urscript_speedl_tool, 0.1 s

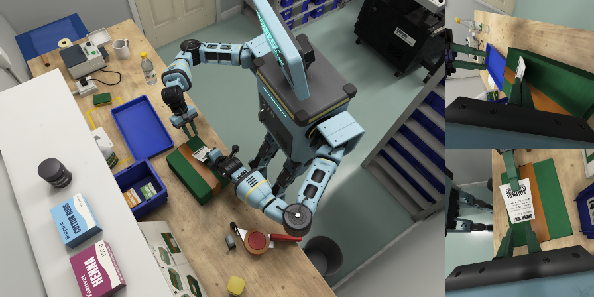R -162 1198 740, 32 87 -38, -76 0 -65, 24. L -91 1231 644, -49 64 59, 42 77 -49, 0. Base. Camera 1398, -2 87 49, 100 2 0

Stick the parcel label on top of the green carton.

speedl(in_tool([0.039, -0.001, 0.102, 0.00, 0.00, 0.00]), a=5) # right
rq_move(200) # right
speedl(in_tool([-0.003, 0.058, 0.021, 0.00, 0.00, 0.00]), a=5) # left
rq_move(252) # left
set_base([0.000, 0.000, 0.00])
